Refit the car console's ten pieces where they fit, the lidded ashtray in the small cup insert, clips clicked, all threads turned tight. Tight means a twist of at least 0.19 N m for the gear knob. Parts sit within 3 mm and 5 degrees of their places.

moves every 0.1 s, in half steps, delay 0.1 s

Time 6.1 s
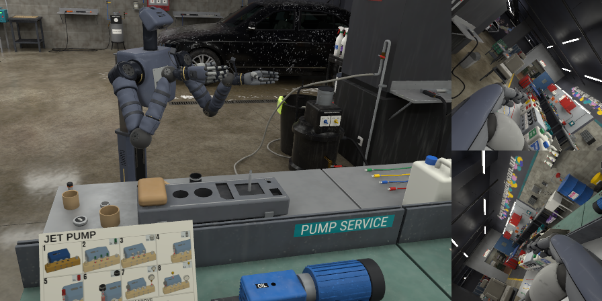C524 R493587670588484545546500411096t515488623i521606624m504606625r487607622l472604602e411664643 L558611733567493426427509432096t515512623i521394624m504394625r487393622l472396602e482677802

R500502498 B530498425
B529498427
B527498432
B524498438
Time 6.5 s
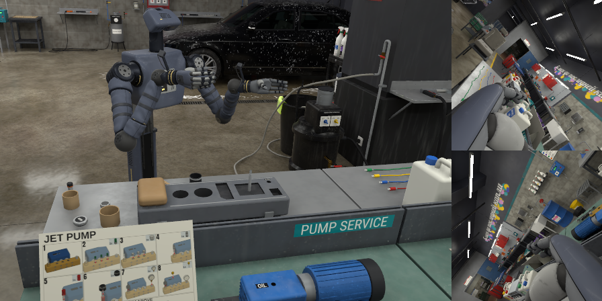C524 R482587642596484524525501403096t515488623i521606624m504606625r487607622l472604602e396664635 L560611688549493413414509451096t515512623i521394624m504394625r487393622l472396602e501677773

B521498447
B517499458
L501500504 B513499470
R503498505 B508499480
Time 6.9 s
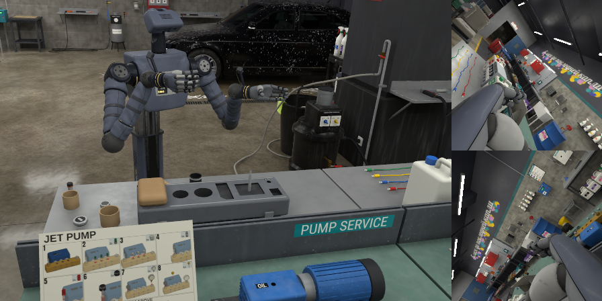C524 R471587625598484510510501400096t515488623i521606624m504606625r487607622l472604602e384664631 L555611659535493407407509464096t515512623i521394624m504394625r487393622l472396602e511677750

L500498506
L500498508
hold
hold
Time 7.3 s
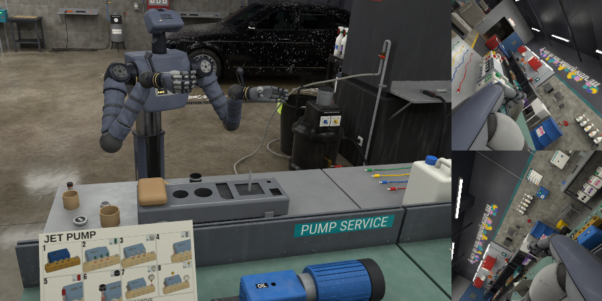C524 R470587623598484507507500400096t515488623i521606624m504606625r487607622l472604602e382664630 L554611656533493406406509466096t515512623i521394624m504394625r487393622l472396602e512677745

hold
B500500500
Lm500502500
Li498500500m500519499r500511501l500502501
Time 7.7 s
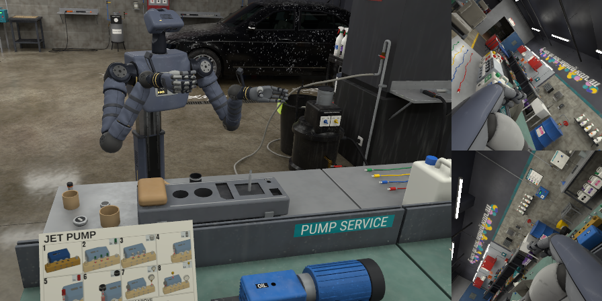C524 R470587623598484507507501400096t515488623i521606624m504606625r487607622l472604602e382664630 L554611656533493406406509466096t515512623i521394624m504394625r487393622l472396602e512677746

Li496500500m500544485r500542494l502524507
Li495500500m502554462r502563467l506554496
Lm502539457r503549448l507560468
Li498500500m502516470l505537455
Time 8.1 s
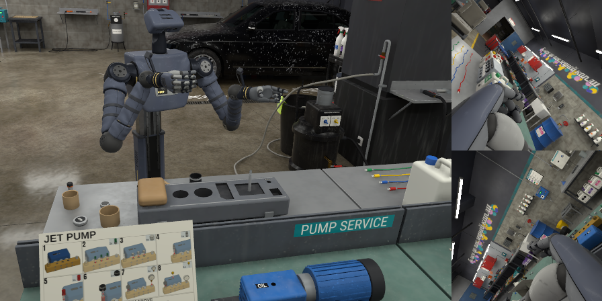C524 R470587623598484507507500400096t515488623i521606624m504606625r487607622l472604602e383664630 L555611656533493406406509466075t515512623i517395624m505448598r489451601l476440605e512677746

Ll501510466
Lm500501494
Lm500500496r500500498l500498495
Lr500499496l501499497
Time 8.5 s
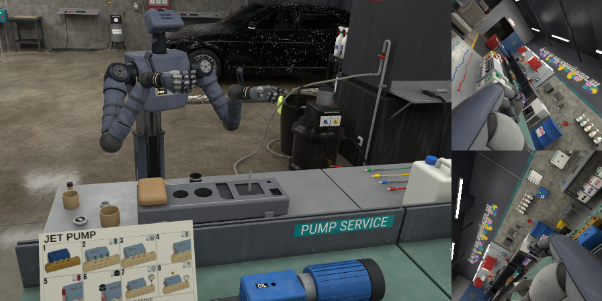C524 R470587623598484507507500400096t515488623i521606624m504606625r487607622l472604602e382664630 L554611656533493406406509466072t515512623i515395624m506457576r490461570l478462562e512677746

L500494502499500496500
L499486504496498491500r500500498l500500499
L497478503495498486500r500500499
L493470504493498480500e509496506
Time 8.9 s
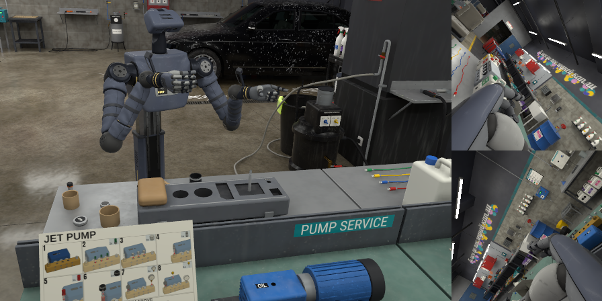C524 R470587623598484507507500400096t515488623i521606624m504606625r487607622l472604602e382664630 L554609656534490406407513465072t515512623i515394624m506456575r490460567l479461560e513677746

L490462506493496471500e512494511
L484456504492498467500e511492513
L474452504491500461500e513492514
L463452501493502455500e515492516
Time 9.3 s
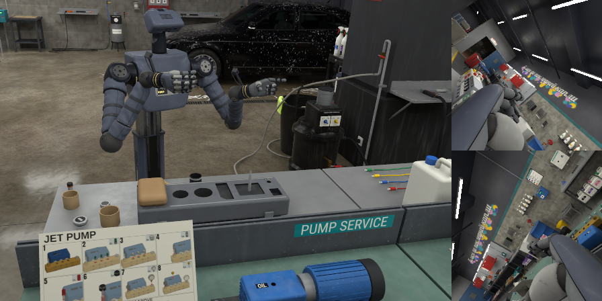C524 R470587623598484507507500400096t515488623i521606624m504606625r487607622l472604602e382664630 L552599657532477408413531462072t515512623i515394624m506456575r490460566l479461560e515676748

L450456496496504450500e514490518
L438460491500506444500e516488518
L428474484505510441500e517488521
L420488476509514438500
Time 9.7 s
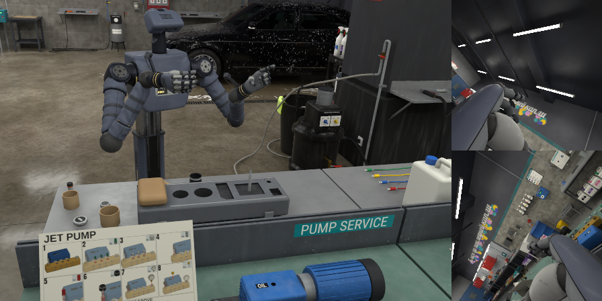C524 R470587623598484507507500400096t515488623i521606624m504606625r487607622l472604602e382664630 L537589655514466407433566466072t515512623i515394624m506456575r490460566l479461560e519673753

L411508469518516438500
L406530462524516436500e519484523
L408556456533516436500e517484523
L415584454543516437500e521480524
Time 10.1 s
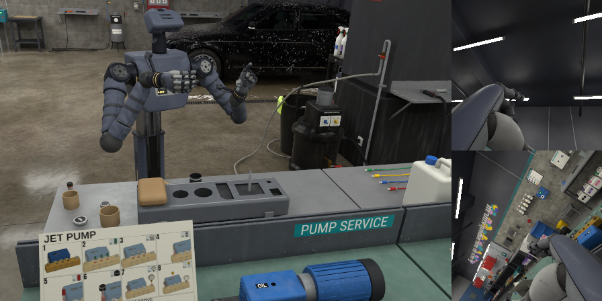C524 R470587623598484507507500400096t515488623i521606624m504606625r487607622l472604602e382664630 L519594648492478403464592482072t515512623i515394624m506456575r490460566l479461560e522670756

L425610454553514437500e524476527
L442636461561510437500e525474525
L462650472567506441500e527472525
L485654488569500447500e526472521
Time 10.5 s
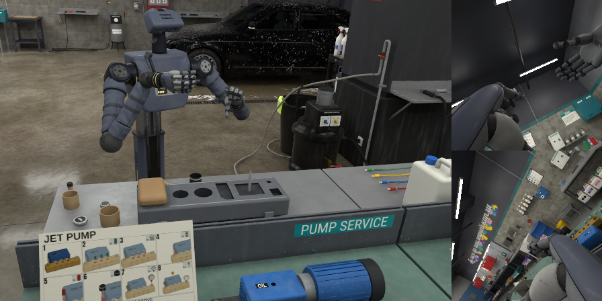C524 R470587623598484507507500400096t515488623i521606624m504606625r487607622l472604602e382664630 L503622639484525405510597524072t515512623i515394624m506456575r490460566l479461560e526666761

L505648503568494453500e524472520
L522636518563492456500e520474518
L536620530558488459500e517476515
L546606538555484462500e515478512
